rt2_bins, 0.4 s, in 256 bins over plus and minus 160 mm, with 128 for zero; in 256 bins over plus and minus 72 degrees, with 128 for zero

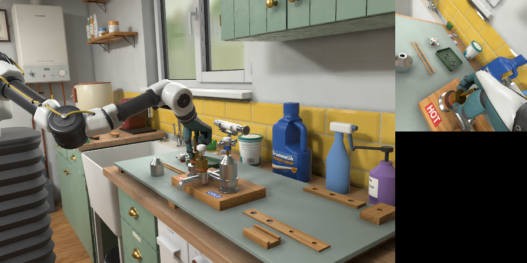R 507 -533 148, 0 0 -100, 95 32 0, 29, tips 15 25 124, 24 70 126, 6 69 125, -10 40 64, -21 39 58. Base. Camera -172 -1388 416, 62 76 -18, 77 -64 -4

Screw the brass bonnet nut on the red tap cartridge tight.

0 129 128 128 128 128 98 218 128 130 128 127 127 128 128 126 128 128 128 127 128 128 127 128 128 128
